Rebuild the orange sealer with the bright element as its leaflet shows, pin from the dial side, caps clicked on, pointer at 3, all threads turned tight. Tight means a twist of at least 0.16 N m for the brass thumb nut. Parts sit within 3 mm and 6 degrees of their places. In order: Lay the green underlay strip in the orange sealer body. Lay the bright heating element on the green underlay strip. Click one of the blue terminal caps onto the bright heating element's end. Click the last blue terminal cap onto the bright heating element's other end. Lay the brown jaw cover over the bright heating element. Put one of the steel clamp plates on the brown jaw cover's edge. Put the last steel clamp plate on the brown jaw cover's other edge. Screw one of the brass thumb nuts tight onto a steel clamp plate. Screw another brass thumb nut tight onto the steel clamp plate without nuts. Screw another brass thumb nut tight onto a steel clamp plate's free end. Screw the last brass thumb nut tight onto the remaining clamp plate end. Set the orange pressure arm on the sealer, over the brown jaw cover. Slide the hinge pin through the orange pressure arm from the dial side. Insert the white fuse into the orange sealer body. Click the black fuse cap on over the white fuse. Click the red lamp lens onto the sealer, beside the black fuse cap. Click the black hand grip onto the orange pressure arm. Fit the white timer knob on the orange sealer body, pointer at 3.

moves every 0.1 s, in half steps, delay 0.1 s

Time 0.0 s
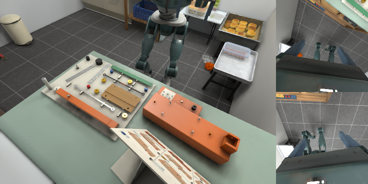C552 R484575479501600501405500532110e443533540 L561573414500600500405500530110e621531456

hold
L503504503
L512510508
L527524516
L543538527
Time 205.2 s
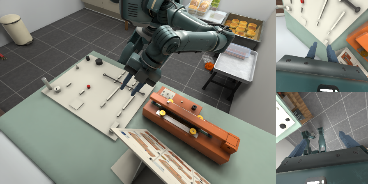C552 R408575480501600500437500578110e406532553 L489601334447583487582548469034e581576378

Re501500498 L396508540463538517500e472508484
L397510541463536517500
L396508540461536515500
L398514539461534513500
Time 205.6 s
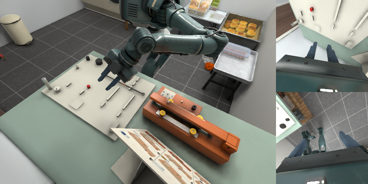C552 R408575479501600500437500578110e406532553 L467602343432572483563544436034e574579374

L397514541458532513500
L399516542455530514500
L402518541455528511500
L407524537457526511500
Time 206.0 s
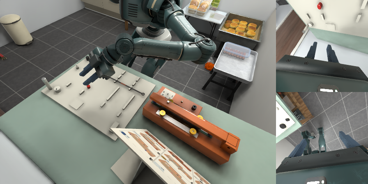C552 R408575480501600500437500578110e406532553 L445605352422559481541525412034e563584369

L416528534462522511500
L439530525471516508500
L467528514483508504500
L488516504492502502500
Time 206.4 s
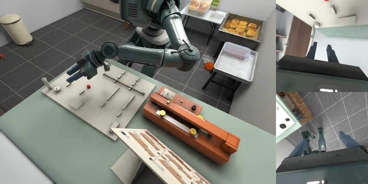C552 R408575479501600500437500578110e406532553 L428611359415548480525502403034e550591367

L497508501
hold
hold
hold
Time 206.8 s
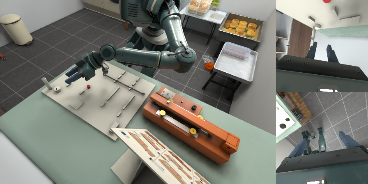C552 R408575480501600500437500578110e406532553 L426613360414547479524499403034e549593367

hold
L501498498
L502500497
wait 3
B502499498
B511497486
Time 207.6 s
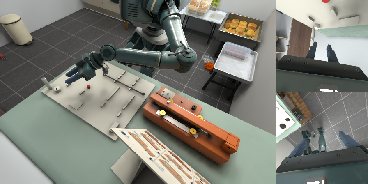C552 R408575480501600500437500578110e406532553 L427613359414547479524499403034e549592367

B524493471
B532491462
L496502500 B529491466
B517495480
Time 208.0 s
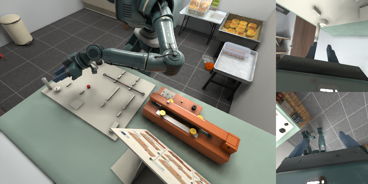C552 R399575483501600500443500582110e402532557 L409613362413547485517499401034e532592361

hold
hold
hold
hold
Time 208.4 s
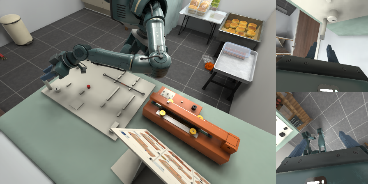C552 R395575486501600500446500584110e400532559 L401613364412547488513499401034e523592359

hold
hold
L494508504502500501500
L487516507504502500500
L482522504504502500500
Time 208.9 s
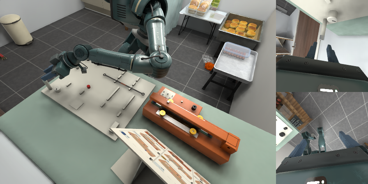C552 R395575486501600500446500584110e401532559 L401613365412546488513499401034e523593359

L482524500
L483524498
L485518499
L491512500
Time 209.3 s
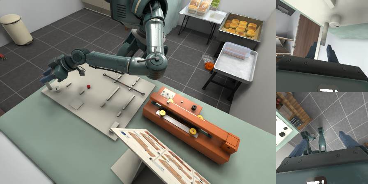C552 R395575486501600500446500584110e401532559 L397618365412546490513501401034e520595359

hold
hold
L500500500500500500467
hold
